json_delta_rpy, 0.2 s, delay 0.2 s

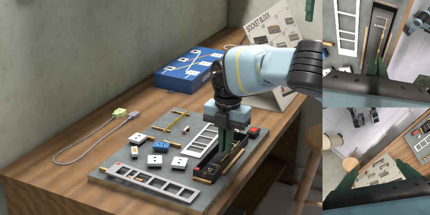R 428 61 324, 0 0 -100, 0 100 0, 110. L 313 496 62, 0 0 -100, -87 -49 0, 6. Base. Camera -617 1253 733, 77 -47 -42, -52 -85 0

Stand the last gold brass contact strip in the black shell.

{"left": {"position": {"x": 40.9, "y": 1.1, "z": 0.2}, "rotation": {"roll": -0.2, "pitch": -0.5, "yaw": 0.0}, "grip": 0.21}}
